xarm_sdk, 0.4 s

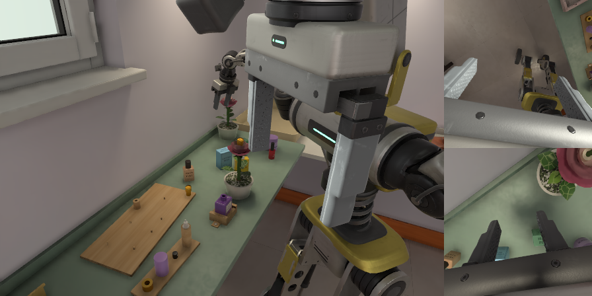R 86 -692 213, 9 -26 -96, -94 -35 1, 51. L 397 282 517, 0 0 -100, 0 -100 0, 110. Base. Camera 536 471 655, -32 -82 -46, -93 36 1
right.set_servo_cartesian([85.7, -691.6, 212.6, 179.7, -16.1, -69.2])
right.set_gripper_position(397)
left.set_servo_cartesian([396.5, 282.3, 517.2, -180.0, 0.0, 0.1])
left.set_gripper_position(850)
base.move(0.0, 0.0, 0.0)

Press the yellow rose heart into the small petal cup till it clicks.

right.set_servo_cartesian([144.9, -614.4, 188.5, 179.8, -14.3, -68.7])
left.set_servo_cartesian([396.6, 282.2, 517.2, -180.0, 0.0, 0.1])
base.move(-0.1, 0.0, 0.0)
